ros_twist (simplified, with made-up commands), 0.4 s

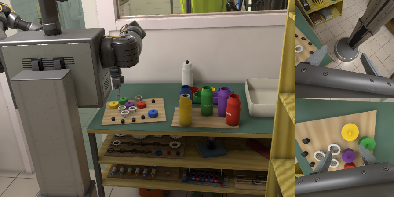R 599 -92 98, -1 0 -100, 98 20 -1, 75. L 327 81 288, -49 -42 -77, -65 76 0, 95. Base. Camera -1056 -476 830, 90 11 -41, 9 -99 -7

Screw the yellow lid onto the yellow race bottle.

right_twist: {linear: {x: 0.033, y: 0.068, z: -0.039}, angular: {x: 0.02, y: -0.01, z: 0.29}}
right_gripper: {position: 0.075}
left_twist: {linear: {x: 0.000, y: 0.000, z: 0.000}, angular: {x: 0.00, y: 0.00, z: 0.00}}
left_gripper: {position: 0.095}
cmd_vel: {linear: {x: 0.000, y: 0.000}, angular: {z: 0.000}}
